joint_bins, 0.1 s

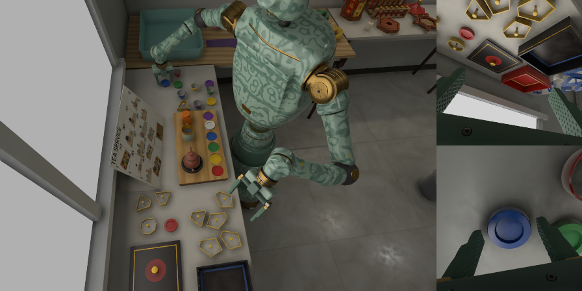R joints -20 61 2 84 86 -77 -56, 262 -574 25, 0 0 -100, -95 33 0, 70. L joints 14 49 -9 129 66 -101 66, 466 331 270, 64 0 -77, -1 100 0, 110. Torso joints 414. Base. Camera 728 472 1095, -35 -39 -85, -79 62 4

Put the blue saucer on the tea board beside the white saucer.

129 128 127 127 128 128 128 162 128 128 128 128 128 128 128 255 128 128 128 128
